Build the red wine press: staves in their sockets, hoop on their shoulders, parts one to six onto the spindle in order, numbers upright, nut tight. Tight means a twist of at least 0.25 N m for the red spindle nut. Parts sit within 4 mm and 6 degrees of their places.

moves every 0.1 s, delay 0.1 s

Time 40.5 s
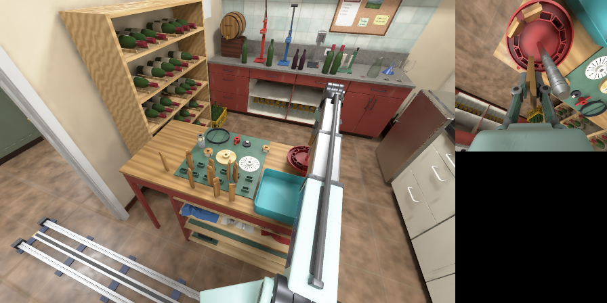C543 R618649443500600500407500463013e609596421

R534526479500514499500
R517530484500508500500
R507527491500504500500
R502516497
R500508499
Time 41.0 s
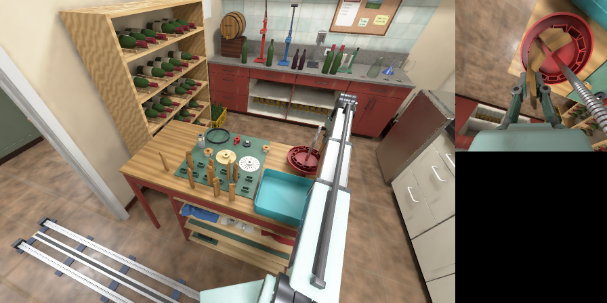C543 R633659436500600500402500482013e622604415

hold
hold
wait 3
R500503500
R500507501
R500512501
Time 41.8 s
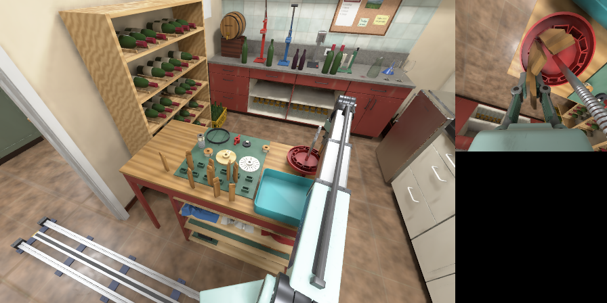C543 R633661436500600500402500482013e622606414

R499515501
R499515500
R500514500
R500511500
R500508500
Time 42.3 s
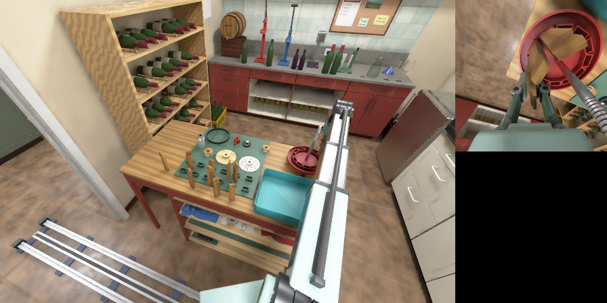C543 R633666436500600500402500482013e622611414

hold
hold
R500501500
hold
hold
R500501500500500500517
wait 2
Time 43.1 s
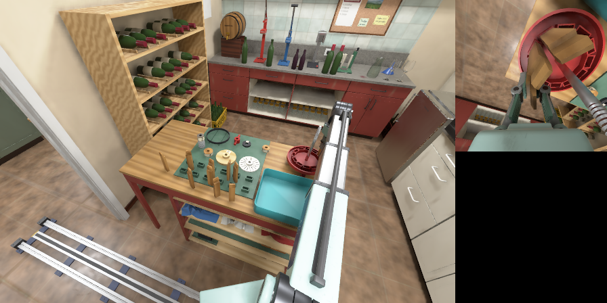C543 R633668436500600500402500482013e622613414

hold
hold
hold
R500496500
R500489500
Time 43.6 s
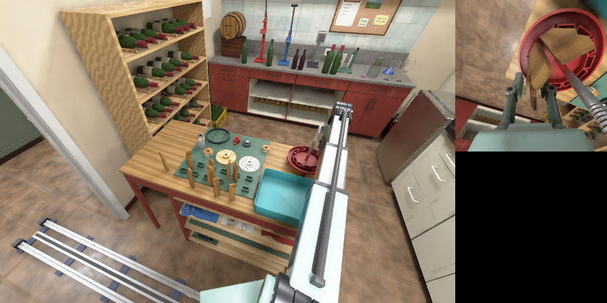C543 R633668436500600500402500482030e622613414

R500475500
R500458500
R498449501
R496447504
R486459512500499500500
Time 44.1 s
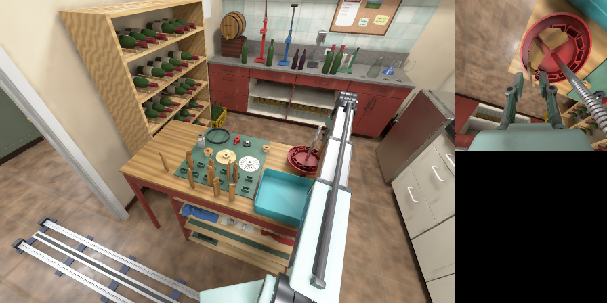C543 R633656436500600500402500482030e622603414

R473476523500497500500
R456491531500495500500
R442501533500494500500
R432505530500493500500
R426507525500493500500
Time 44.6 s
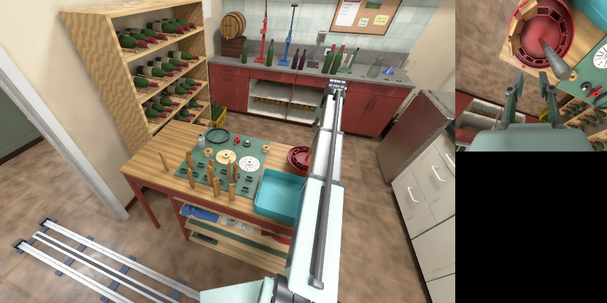C543 R617646447500600500403500477030e610593423

R424507520500493500504
R422506514500493500500
R421506510500493500500
R421506506500493501500
R421506503500493501500
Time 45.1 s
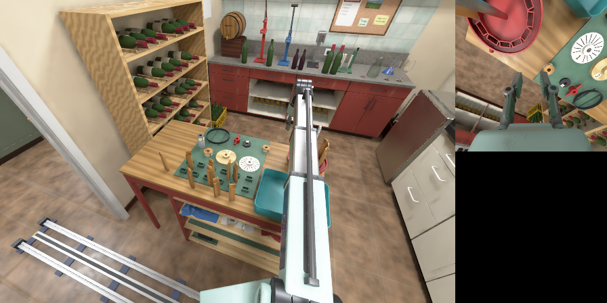C543 R585649454501600500406501467034e582596430

R421506500500493501500
R421506498500493500500
R421507496500493500500
R421507495500493500500
R421507493500493501500
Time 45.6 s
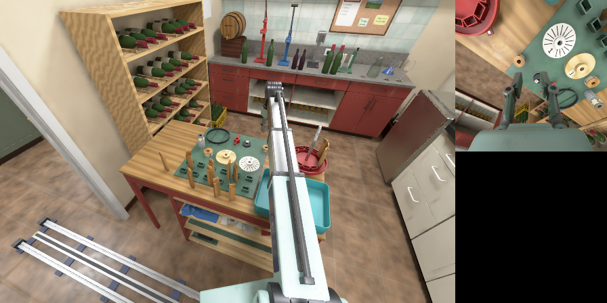C543 R555651454501600500409501458034e552598429

R421506492500493501500
R422506490500493501500
R422506489500493500500
R422506488500493500500
R422506487500493501500
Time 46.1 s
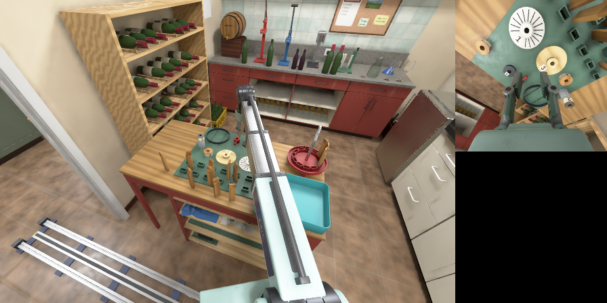C543 R518654449501600500415501448034e523601425

R422506487500493501500
R422506486500493501500
R422506485500493500500
R422507484500493500500
R422507484500493501500
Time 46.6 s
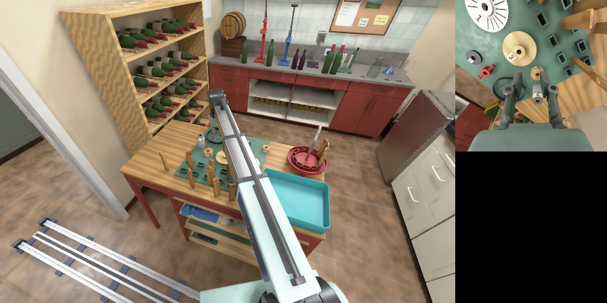C543 R488657444501600500420501440034e494603420

R423507484500493501500
R423506483500493501500
R423506482500493500500
R423506481500493500500
R423506481500493500500
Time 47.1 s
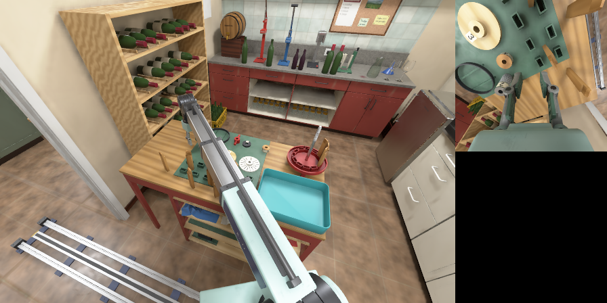C543 R455659437501600500426501432034e465605414

R423506481500493501500
R425506481500493501500
R430506482500494501500
R442505484500495501500
R457503488500496500500
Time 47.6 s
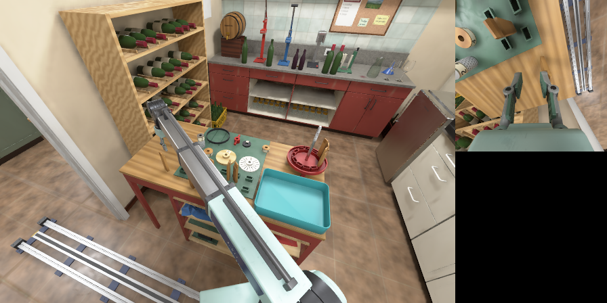C543 R420662428501600500434501425034e437608408

R474502493
hold
R496501499
hold
hold
hold
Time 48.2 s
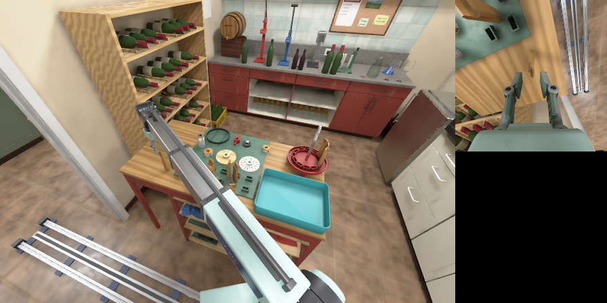C543 R411663426501600500436501423034e426608406

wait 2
R500506500
R500513500
R500526500
R500536500
R500539500
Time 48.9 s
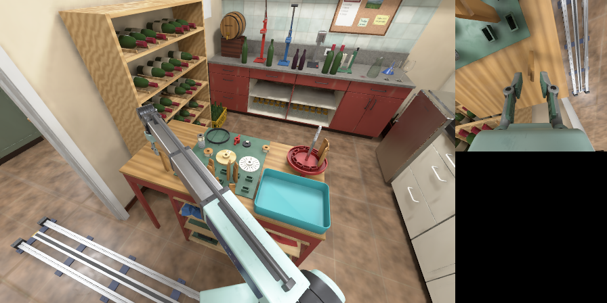C543 R411668426501600500436501423034e426612406

R500536500
R500528500
R500521500
R500514500
R500508500
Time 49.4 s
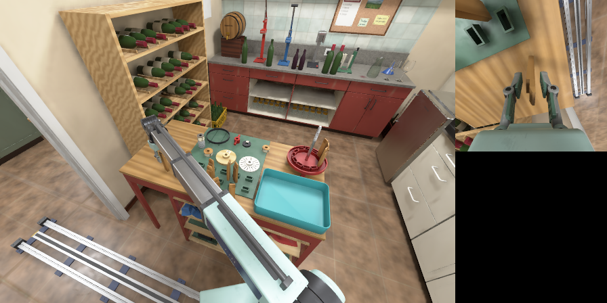C543 R411681426501600500436501423034e426624405

R500504500
hold
R500501500500499500466
hold
hold
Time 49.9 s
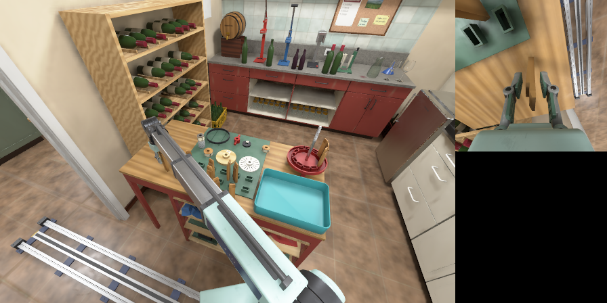C543 R411683426501600500437501423034e426626405

hold
hold
hold
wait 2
R500492500
R500482500
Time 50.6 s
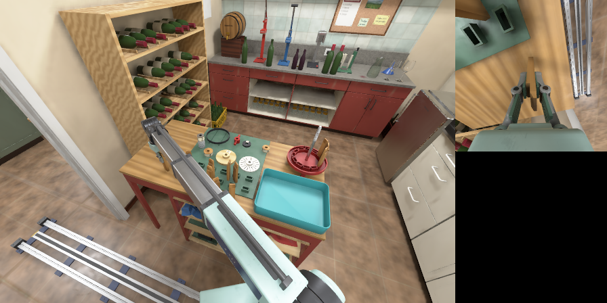C543 R411683426501600500437501422013e426626405

R501464500
R505448501
R517439505500501500500
R532439510
R551452515499502500500
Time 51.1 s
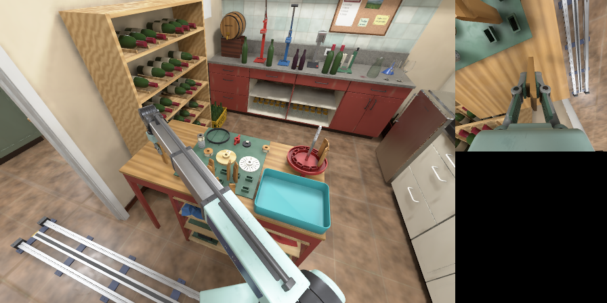C543 R414665426501600501437501423013e428613406

R565467519
R574482520500502500500
R578491520500502500500
R579495519500502500500
R579496518500502500500
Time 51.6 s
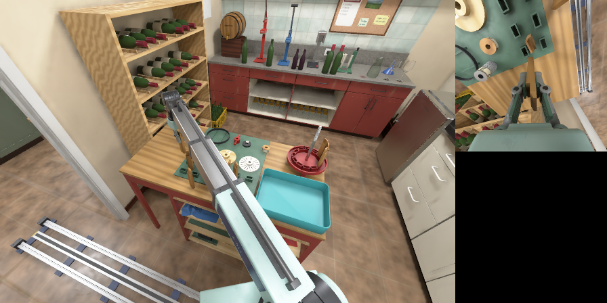C543 R443653434500600500435500424013e451600412

R579497517
R580497516500502499500
R580497515500502499500
R580496514500502499500
R580496513500502500500
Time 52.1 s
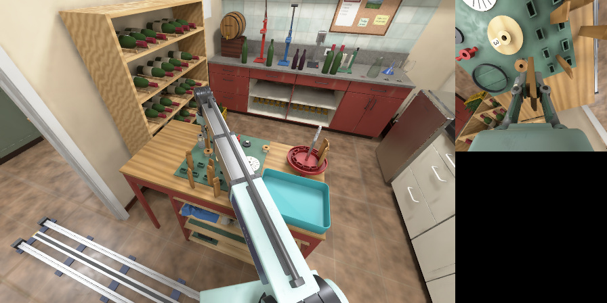C543 R476652442500600500433500426013e481599418

R581496512500502500500
R581496511500502500500
R581496509500502499500
R581496508500502499500
R581496507500502499500
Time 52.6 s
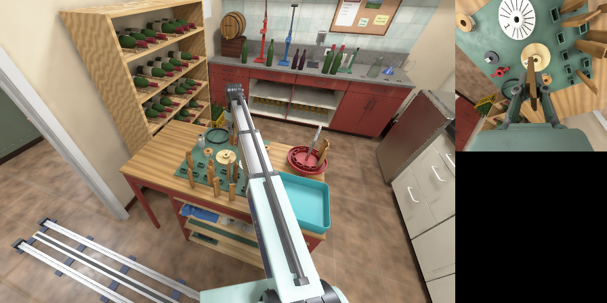C543 R511650447500600500430500428013e512598422

R581496506500502499500
R581496504500502499500
R581496503500502500500
R582497502500502500500
R582497501500502500500
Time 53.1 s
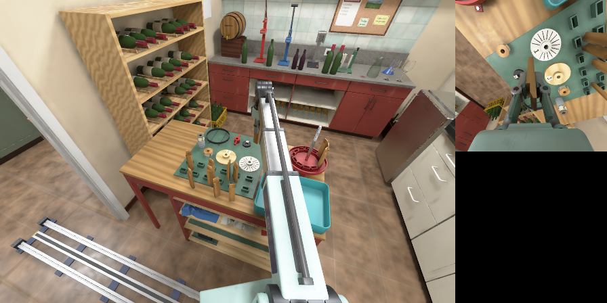C543 R545649449500600500428500430013e541596424

R581497500500502499500
R581496499500502499500
R581496498500502499500
R582496496500502500500
R581496495500502500500
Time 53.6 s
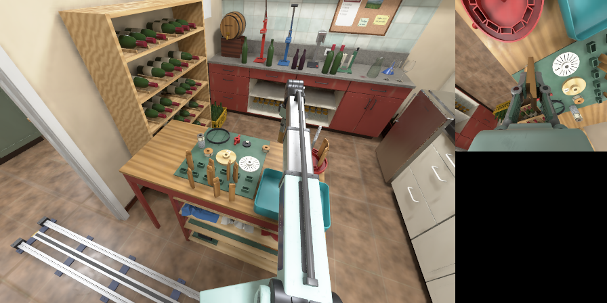C543 R580647449500600500426500432013e572595425

R581496494500502499500
R581497493500502499500
R580501492500502499500
R575507492500502500500
R561522493
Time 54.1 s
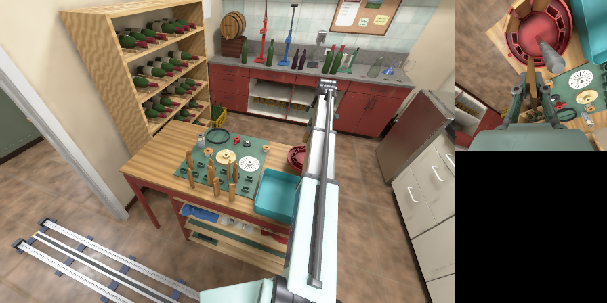C543 R614647446500600500424500435013e602594424

R545534494
R526537496500501499500
R513531498
R504518499
hold
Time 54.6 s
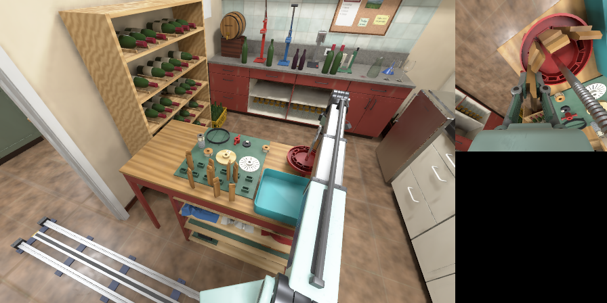C543 R629658444500600500423500436013e618604422

hold
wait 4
R499503501
R499507502
R499512502500499500500
R499515501
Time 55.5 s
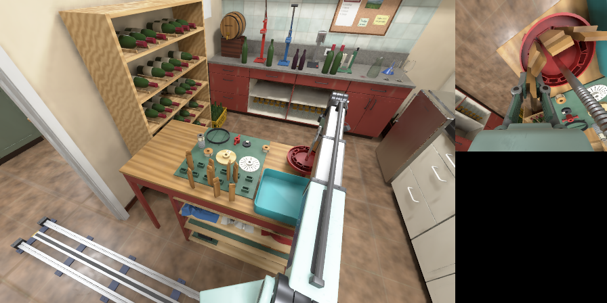C543 R629661445500600500423500436013e618607422

R499516500
R499515500
R500512500
R500508500
R500504500
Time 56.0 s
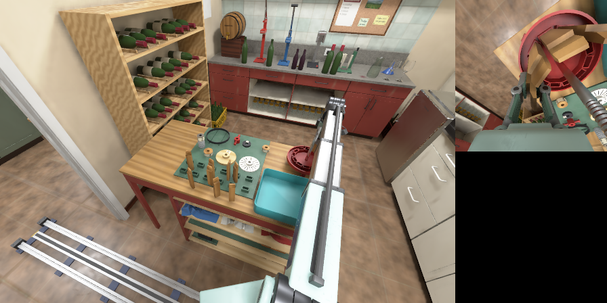C543 R629667445501600500424500435013e618612423

R500502500
hold
hold
R500501500500500500517
hold
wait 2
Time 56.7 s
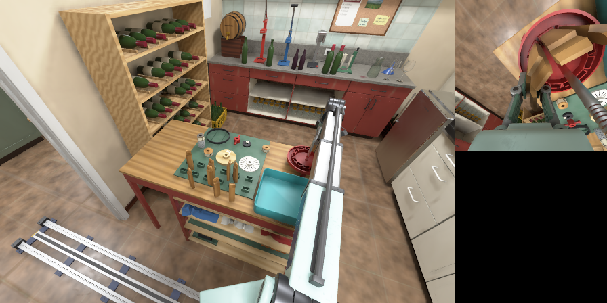C543 R629668445501600500424500435014e618613422

hold
hold
R500496500
R500489500
R500476500
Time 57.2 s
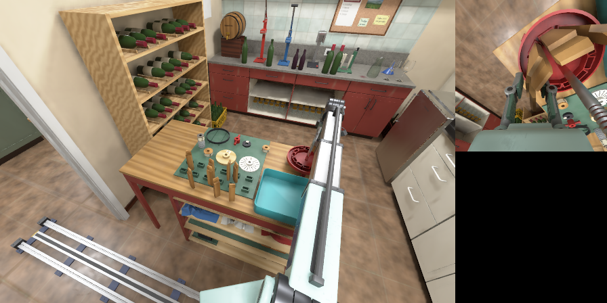C543 R629668445501600500424500435030e618613422

R500459500
R498449501
R494447502
R482459504500499500500
R466475506500497500500
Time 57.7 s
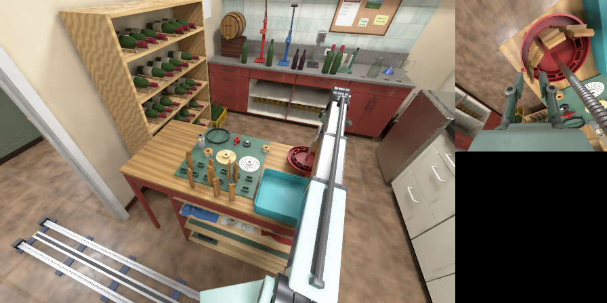C543 R629652445501600500424501435030e618599423

R448491506500495500500
R434500505500493500500
R426505502500493500504
R422507500500493501500
R421507497500493501500
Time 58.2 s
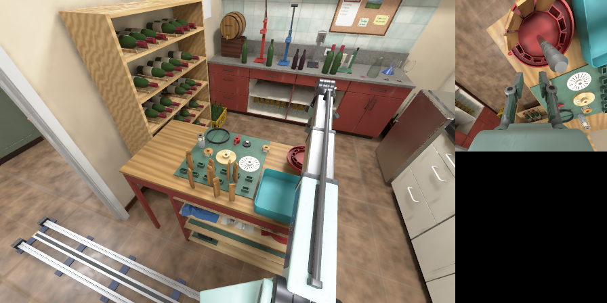C543 R607647447501600500429501430030e599594424

R421507496500492501500
R421506494500492500500
R422506493500492500500
R422506492500493500500
R422507491500493501500
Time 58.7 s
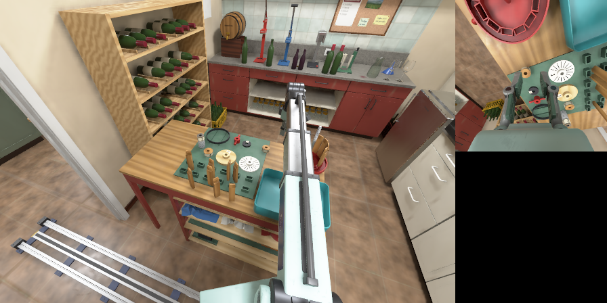C543 R574649445501600500437501422034e569597421

R422507491500493501500
R422507490500492501500
R422506490500492500500
R422506489500493500500
R422506489500493500500
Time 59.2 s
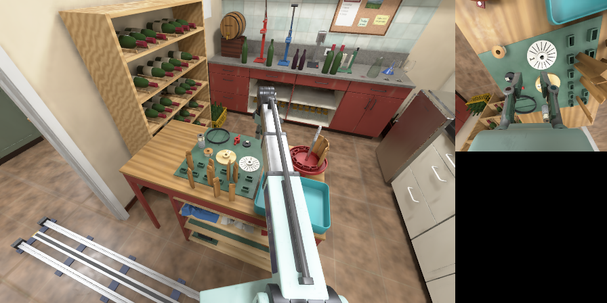C543 R541652441501600500446501416034e540599416

R422506488500493501500
R423507488500492501500
R423507488500492501500
R423507488500492501500
R422506487500493501500
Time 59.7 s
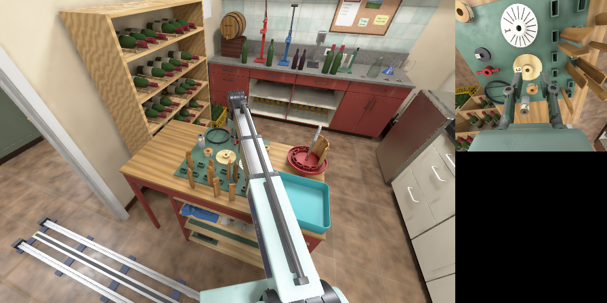C543 R508655436501600500455501411034e512602412

R422506486500493500500
R422506486500493500500
R422507486500492500500
R423506487500492501500
R427506487500493501500
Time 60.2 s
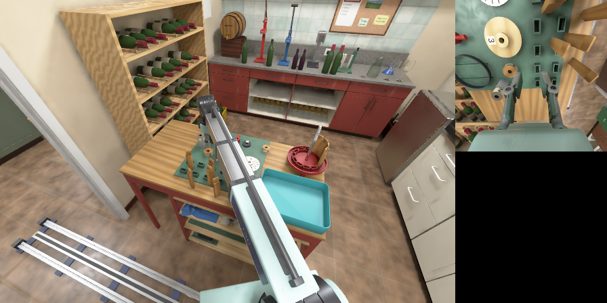C543 R475658430501600501465501406034e483604407

R435506488500494501500
R450508491499495501500
R468512494
R484512497
hold
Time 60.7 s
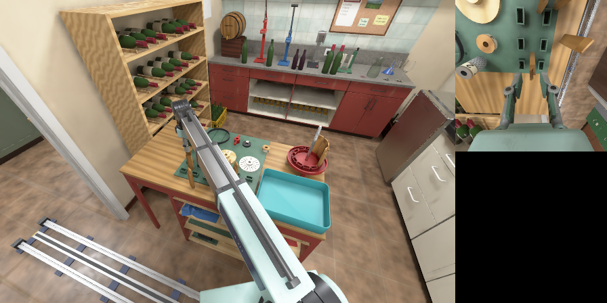C543 R449661426500600500474500404034e461607404

hold
hold
R500500500
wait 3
R500508500
R500518500501501500500
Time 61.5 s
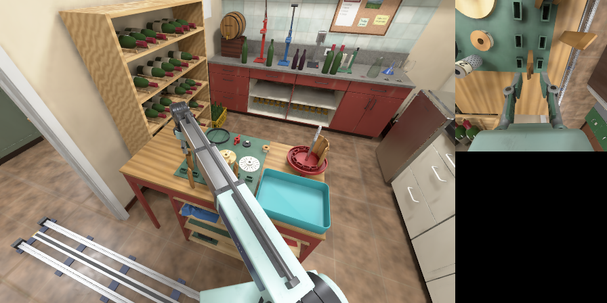C543 R448663425500600500474500403034e460609404

R501531500
R501540500
R501538500
R500531500
R500520500
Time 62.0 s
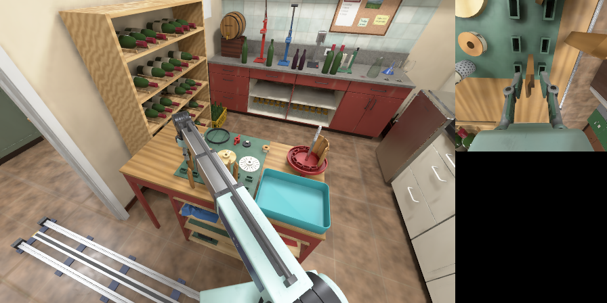C543 R448676425500600500473500404034e460619403

R500513500
R500507500
hold
hold
R500500500500500500466
hold
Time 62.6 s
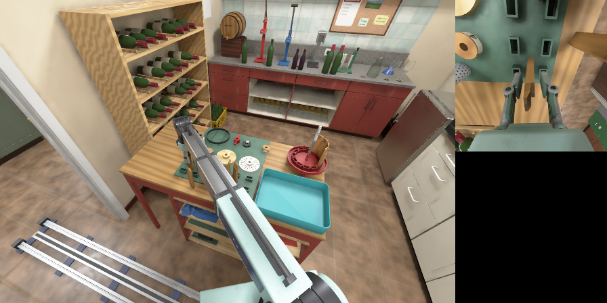C543 R448681425500600501473501404034e460624403

hold
hold
hold
hold
hold
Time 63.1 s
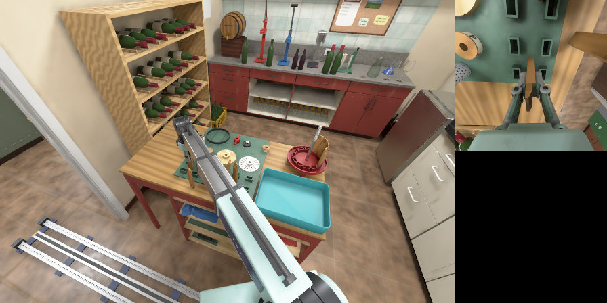C543 R448681425500600501473500404013e460624403

hold
R500492500
R500482500
R502463500
R506448499
R518440499499499500500
R534441497499498500500
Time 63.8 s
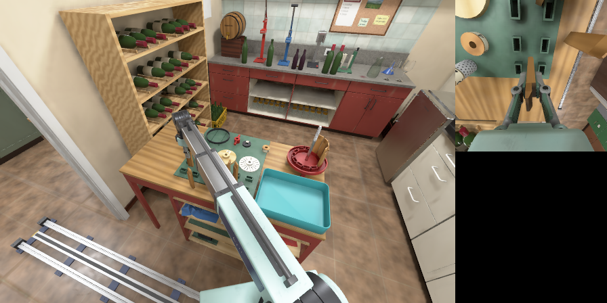C543 R449671425500600501473501404013e461615403

R553455496499496500500
R569471495500495499500
R577487494500494499500
R581496494500494499500
R581500494500494500500
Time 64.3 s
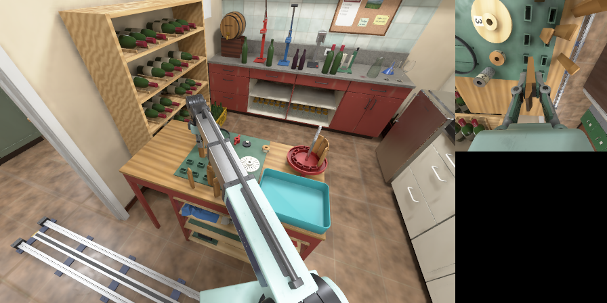C543 R470653424500600500478500402013e480600401

R582501495500494500500
R582501495500494499500
R582501494500494499500
R581500494500494499500
R581500494500493499500
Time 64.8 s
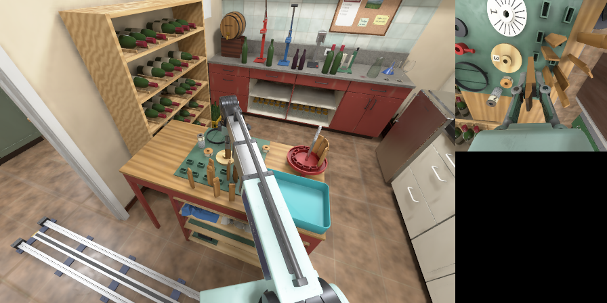C543 R505653422500600500487500401013e510601397

R581500494500493499500
R582501494500494499500
R582501494500494500500
R582501494500494500500
R582501494500494499500
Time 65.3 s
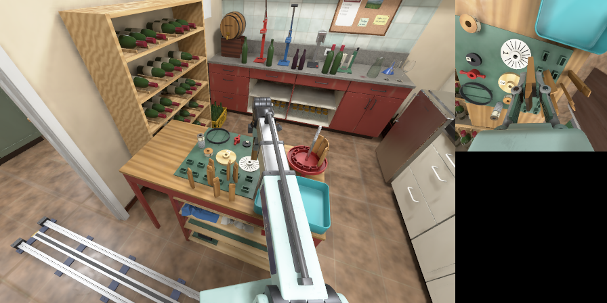C543 R536653420500600500496500400013e540601395

R581501494500494499500
R581501495500494499500
R582501495500494499500
R582501495500494499500
R582500494500494499500
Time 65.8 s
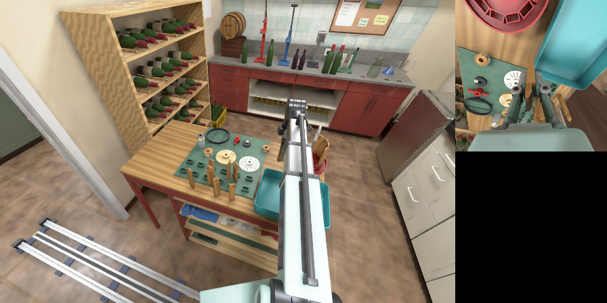C543 R571654417500600501505501400013e569601393

R581500494500494500500
R579501494500494500500
R571505495500494499500
R559509496500495499500
R539515498
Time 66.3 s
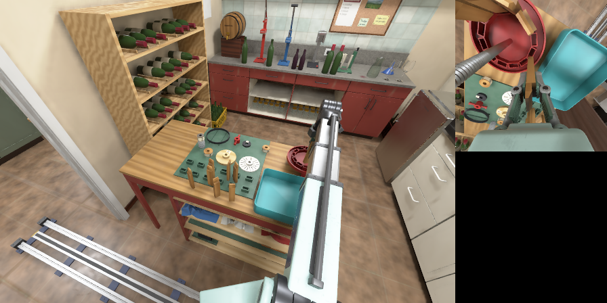C543 R608655415499600501515501401013e599602392

R521518499
R508514499
hold
hold
hold
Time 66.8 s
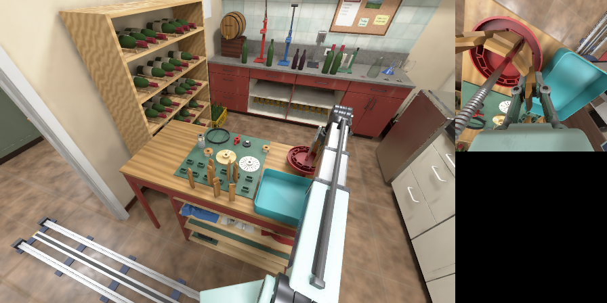C543 R619660414500600501517501402013e607607392

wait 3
R499503501500499500500
R498507501
R498512501
R499516500
R500516499
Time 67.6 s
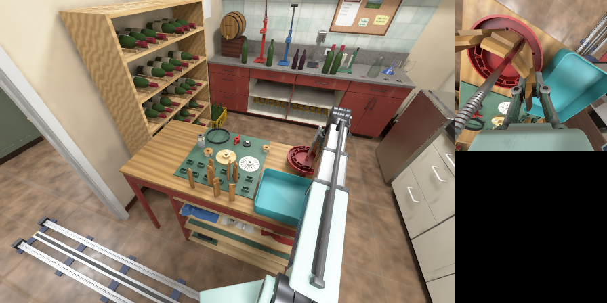C543 R618663414500600501518501402013e607608392

R500515500
R500511500
R500508500
hold
R500502500
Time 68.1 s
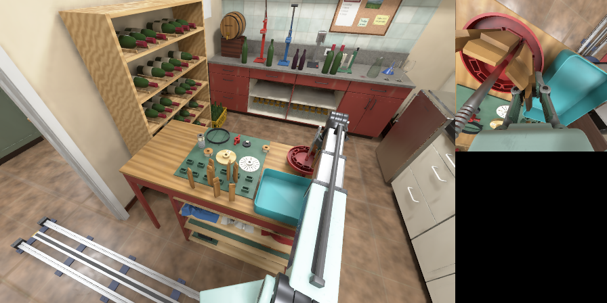C543 R618668414500600501518501402013e607613392

hold
hold
R500501500500500500517
hold
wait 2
R500496500
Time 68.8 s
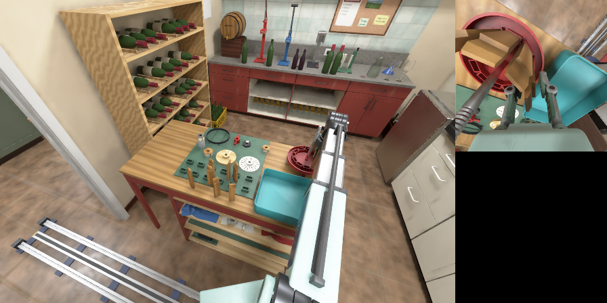C543 R618668414500600501518501402030e607614392

R500490500
R500476500
R500460500
R494449500
R485448500499502500500
